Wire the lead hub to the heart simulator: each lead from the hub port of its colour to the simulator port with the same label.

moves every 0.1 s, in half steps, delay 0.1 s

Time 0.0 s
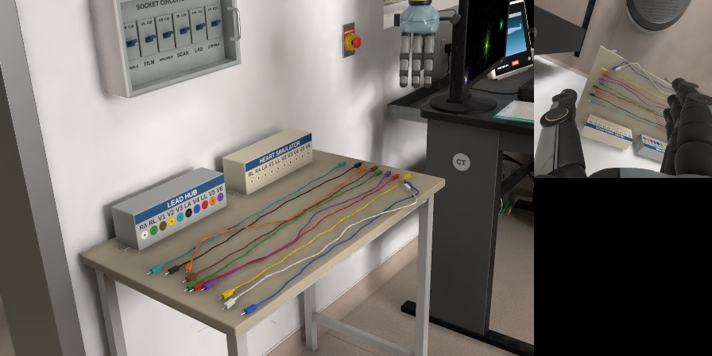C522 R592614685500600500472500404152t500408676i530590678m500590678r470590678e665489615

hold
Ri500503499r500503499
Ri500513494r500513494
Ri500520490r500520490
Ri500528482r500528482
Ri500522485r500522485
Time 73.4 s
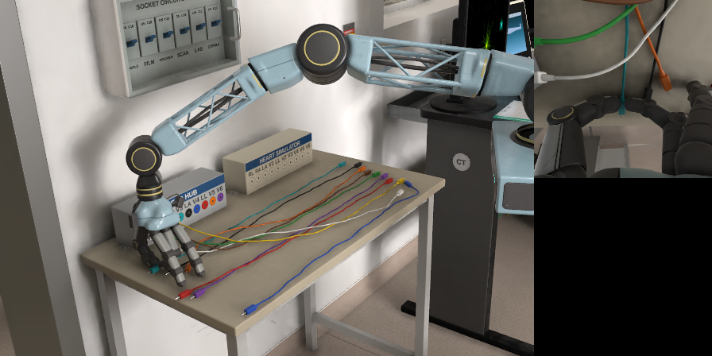C522 R420701596502599489576491436005t500484657i530607670m500512659r470606670e522584617

R497484502501500502500i500492505r500492505
R492482506502500503500t500506497i500491504r500492504
R488490511503500505500t500504498i500495502m500494497r500495502
R488506511i500499500r500500499
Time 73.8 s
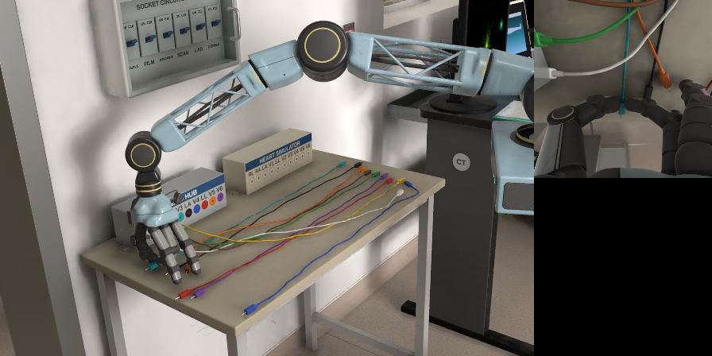C522 R419699596501599490577493436005t500484657i530598675m500512659r470598675e523582617

R490516507502500503500i500504498r500504498
R495514503t500502499i500501500m500497499r500502499
Rt500501500i500497502m500499500r500499501
R502506499t500499500m500501500
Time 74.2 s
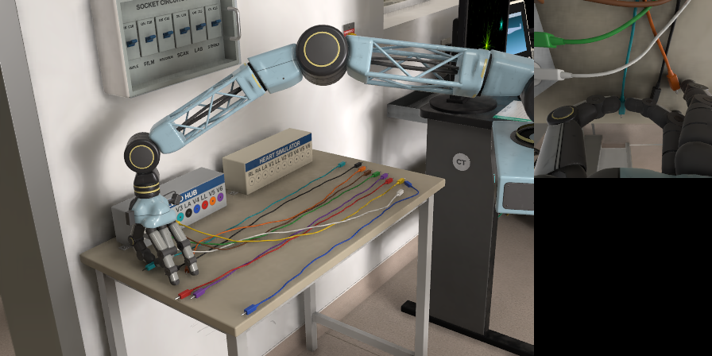C522 R417700598500600491577494436005t500484658i530602673m500513660r470600674e522584617

R502504499
R502500499t500498500i500496502m500501500
R500496500t500498500m500502500
R500484500t500497500m500504500
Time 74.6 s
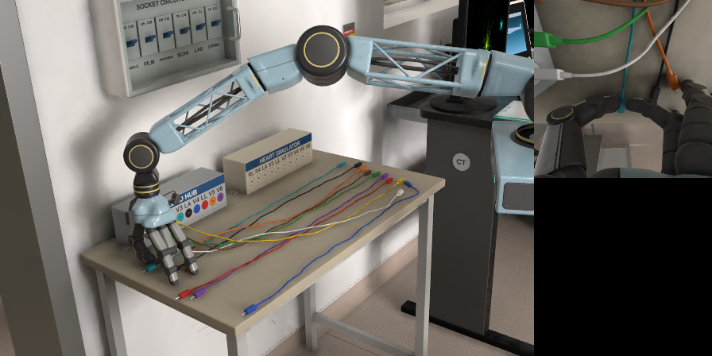C522 R417700598500600490577494436007t500483658i530600674m500513660r470598675e522585617

R499466498i500496502
R498450497i500501500r500503499
R496442493i500514492r500515492
R493446493t500499500i500518489m500501500r500518489
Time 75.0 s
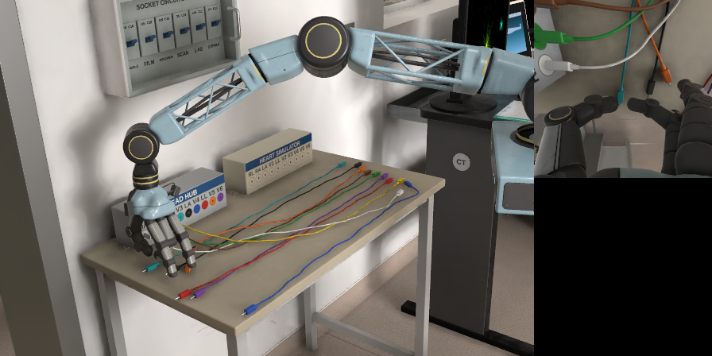C522 R417693597499600491577495436013t500481658i530599675m500517660r470600674e523580617

R494458494i500519487r500515490
R498474497i500515489r500511491
R499488498i500510492r500510492
Ri500506495
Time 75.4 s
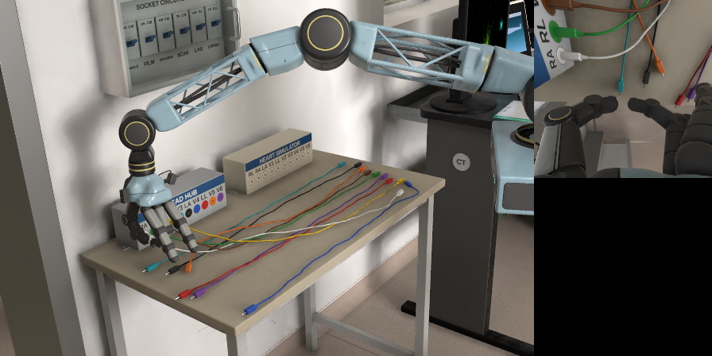C522 R416685596499600491577495436014t500480658i530620661m500518660r470618663e524575616

Rr500505496
Rr500502498
Ri500501499
hold
R501502502
R502520503500502500500
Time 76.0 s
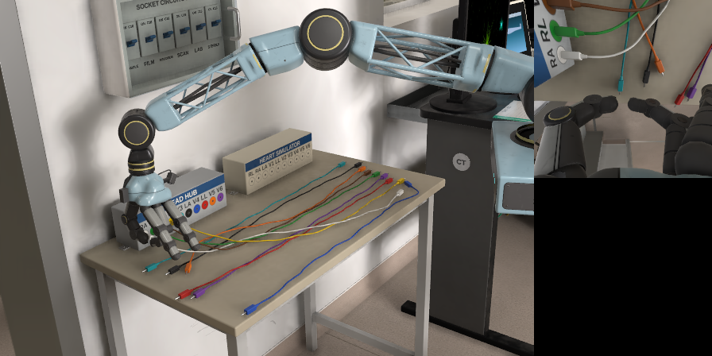C522 R416685596499600491577495436014t500480658i530624657m500518660r470624657e524575616

R506540506502504499500
R506554506501506497500
R504554507500506500500
R503548505500504500500
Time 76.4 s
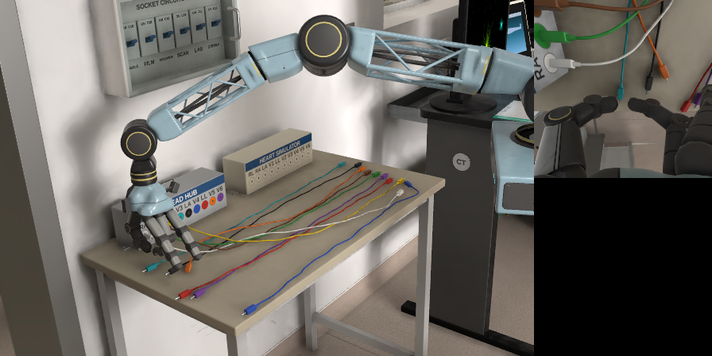C522 R417693597500600491575494434014t500480658i530624657m500518660r470624657e523579616

R502538503
R502528499
R501520502
R501510502
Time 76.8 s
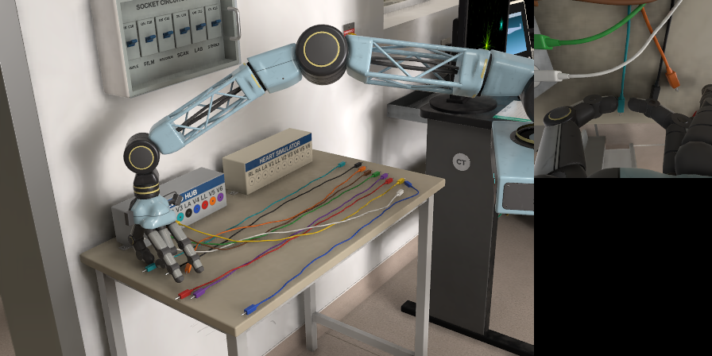C522 R417701598500600492574494433014t500480658i530624657m500518660r470624657e522584616

hold
R500502500
Rt500502500m500499500
Rt500505500m500495500
hold
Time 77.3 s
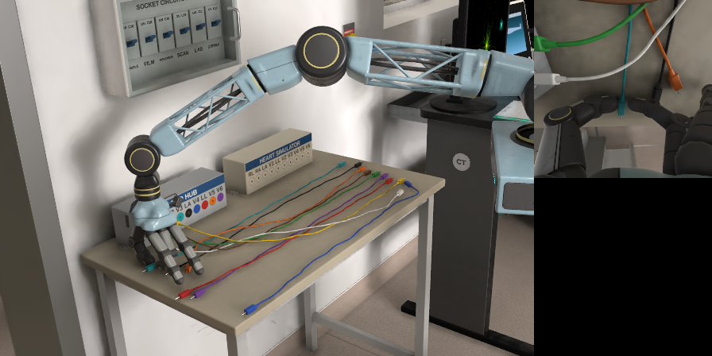C522 R417702598500600492574495433013t500480658i530624657m500517660r470624657e522585616

Rt500504500m500495500
Rt500499500m500499500
Rt500501498i500497503m500496497r500497503
Rt500504497i500493506m500492495r500493506
Rt500505497i500493506m500491495r500493506
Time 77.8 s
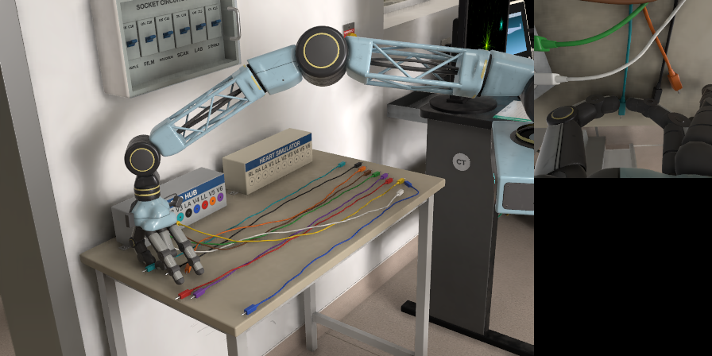C522 R417702598500600492574495433008t500483658i530624657m500514660r470624657e522585616

Rt500506497i500492506r500492506
Ri500492506r500492506
Ri500492506r500492506
Rt500505498i500492505r500492505
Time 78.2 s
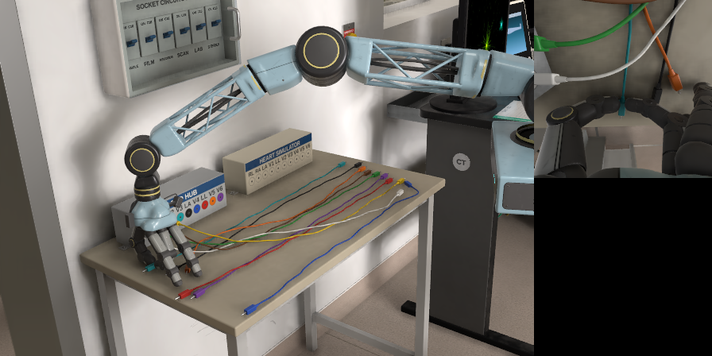C522 R417702598500600492574495433006t500484657i530614665m500513659r470614666e522585616

Ri500492505r500492505
Ri500492505r500492505
R498496501t500509495i500492505m500487493r500492505
R498490501t500513493i500492505m500481489
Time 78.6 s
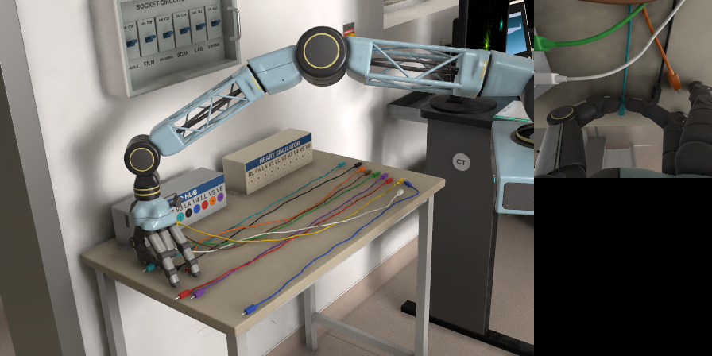C522 R417701598500600491574494433006t500484657i530610668m500513659r470605671e522585616

R500478500501502502500i500492505m500480488
R503464501500504500500t500513493i500492505r500497501
R506446506498516501500i500493503m500479488
R511434512493534500500i500496502r500498501
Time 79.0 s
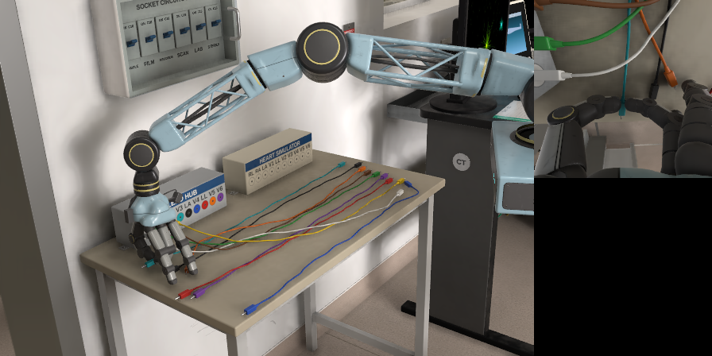C522 R417698598500600491573494432004t500485657i530602673m500513659r470600674e522582616

R521428524490550499500i500497501r500496501
R533430538490558499500i500497501
R546444551489562498500
R555460560489562498500
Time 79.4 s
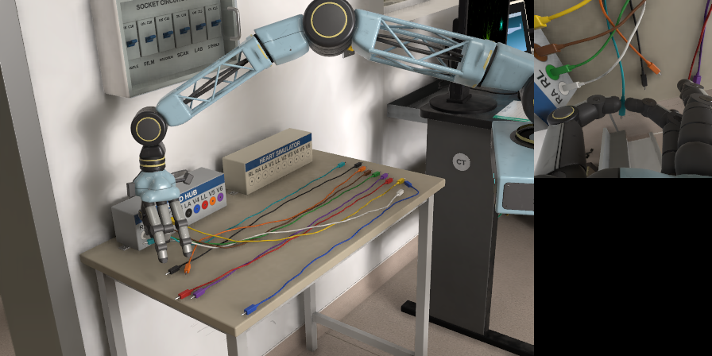C522 R421684602496599487549491413004t500485657i530597675m500513659r470595676e528566622

R557478567487562499500
R557492570487560499500
R555506574489560498500
R550520577489562498500
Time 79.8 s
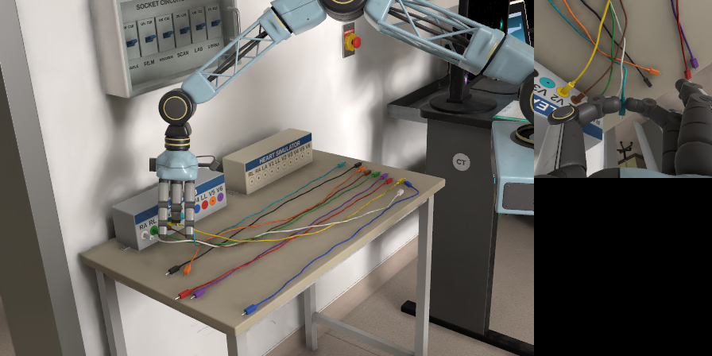C522 R433679617488598482503482402004t500485657i530595676m500513659r470595676e540549634

R539530575489562498500
R527542576489560498500
R510546565490554499500
R498550554492544498500
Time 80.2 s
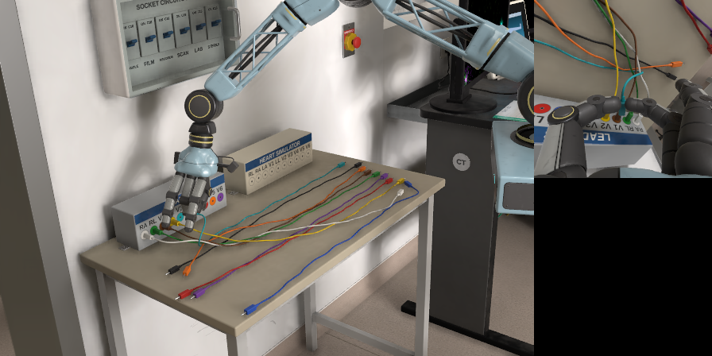C522 R440686632481596481461475411004t500485657i530595676m500513659r470595676e543548640

R488540539496530501500
R486534526497516499500
R486520514
R491508508
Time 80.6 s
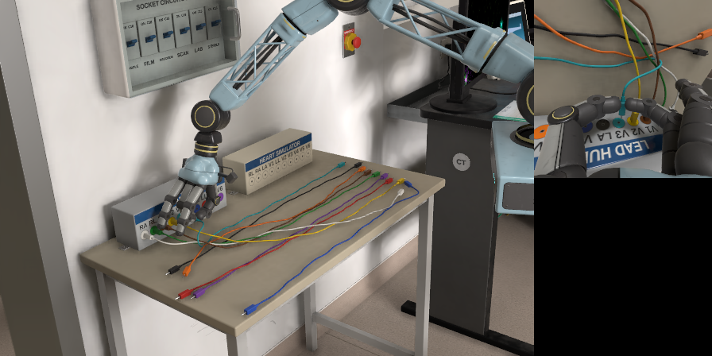C522 R438693639478596481445472421004t500485657i530595676m500513659r470595676e541554643

R493502504501500502500
R497498502
hold
hold
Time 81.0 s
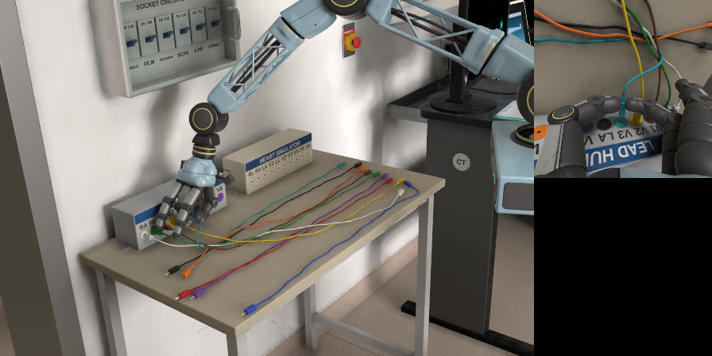C522 R437694640478596482445472421004t500485657i530595676m500513659r470595676e541554643

R498498501
R496498501501500502500
R494500502501502502500
R495500503
R494500506
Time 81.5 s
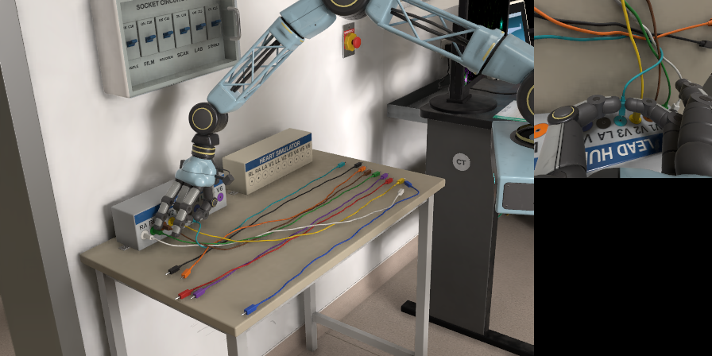C522 R436694640477596482445472421004t500485657i530595676m500513659r470595676e541554642

R494500509
R491500508
R491500508
R488498508
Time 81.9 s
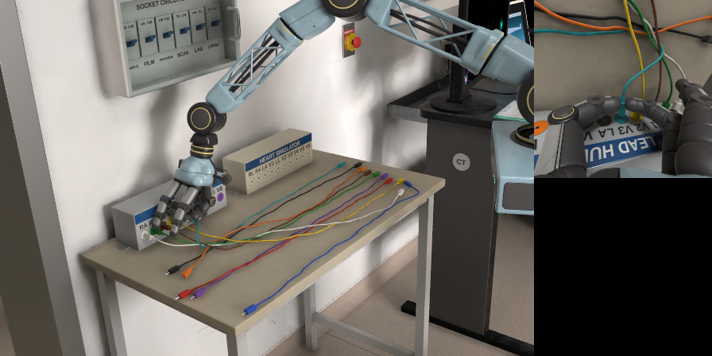C522 R435694641477596482445472421004t500485657i530595676m500513659r470595676e540555643

R488500511
R488500508
hold
hold
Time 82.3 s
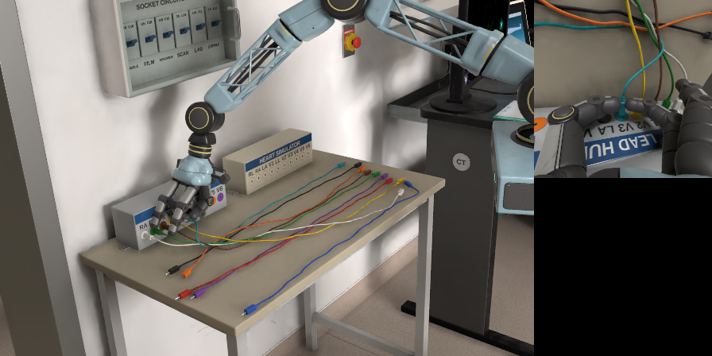C522 R434694642477596482445472421004t500485657i530595676m500513659r470595676e540557643

hold
Rt500507496m500488494
R493500504t500501500m500498500
R497500502t500499500m500500501
R500500500m500501500
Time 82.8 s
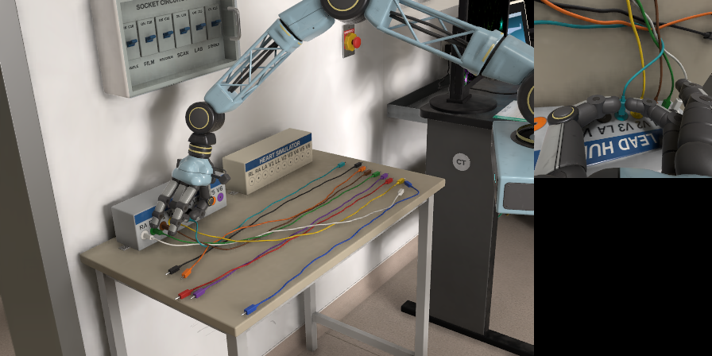C522 R434694642477596482446472421005t500484657i530595676m500513660r470594676e540557643

Rt500499499
R501500497m500500499
R503502491t500496500i500502499m500503499r500503499
R506502484t500498500m500501499
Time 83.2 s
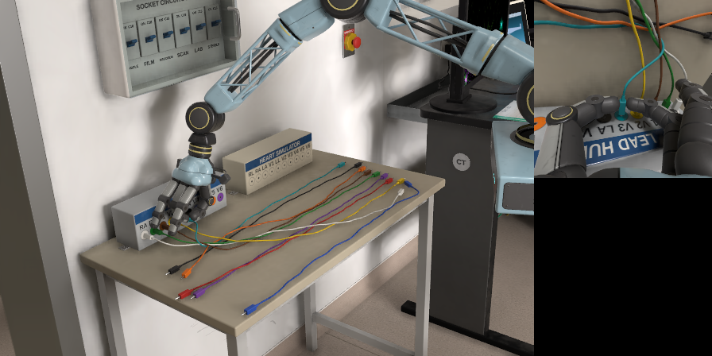C522 R434694642477596483445472421009t500483657i530595676m500515660r470594676e540556643

R509502484504496502500t500499500
R508500490506494506500t500502501i500529481m500499501r500529481
R507502496t500505501m500496501r500528482
R502502499501498502500
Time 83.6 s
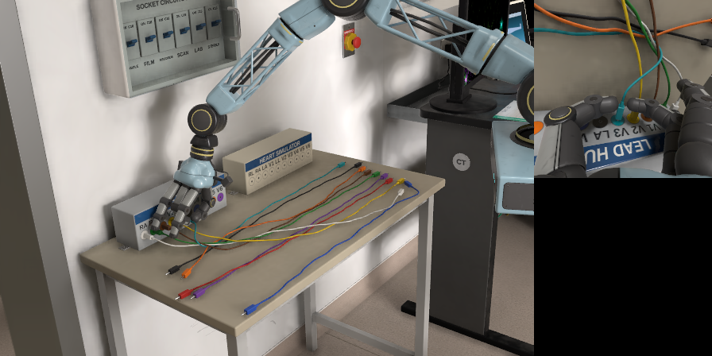C522 R435694639476596484447473419011t500481657i530601673m500516659r470602673e540554641

Rt500505500m500495500
R499498503t500504500m500495500
R498494504t500499500m500494500
R494492506t500502498i500499501m500496497r500499501
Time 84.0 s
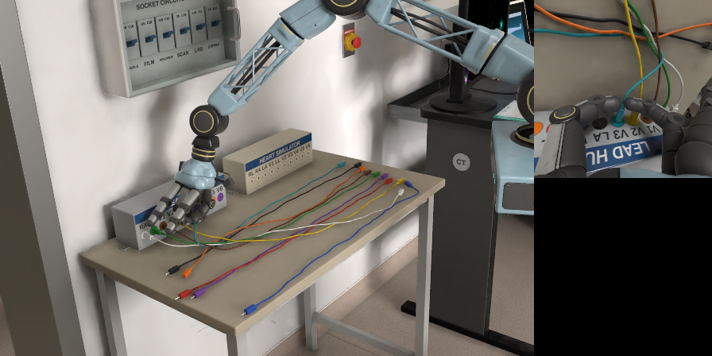C522 R435695639475596484448473419003t500486658i530624657m500512661r470625657e540554642

R490494509t500505497i500495504m500492495r500495504
R485496513t500508496i500493506m500490494r500491507
R481498518i500492506m500489494r500492507
R479498519t500508496i500492506m500487493r500492506
